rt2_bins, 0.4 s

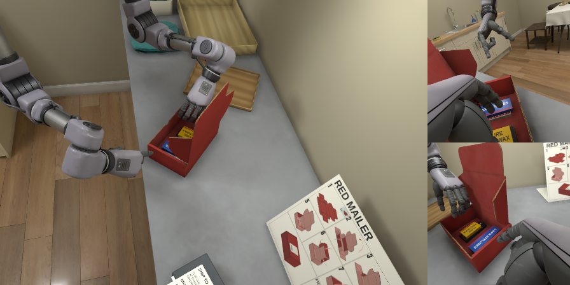R 467 -142 148, -47 45 -76, 79 60 -14, 72, tips 15 -12 123, 26 105 125, 5 44 74, -11 40 66, -27 37 60. L 456 133 132, -29 -11 -95, -36 93 0, 68, tips 15 -5 124, 24 -88 126, 5 -88 125, -14 -88 122, -37 -88 109. Base. Camera 926 -482 986, -28 53 -80, 78 61 12

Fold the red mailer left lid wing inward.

0 128 128 128 128 128 128 65 128 128 128 128 128 128 128 128 128 128 128 128 128 128 128 128 128 128 128 128 128 74 128 128 128 128 128 128 128 128 128 128 128 128 128 128 128 119 136 134
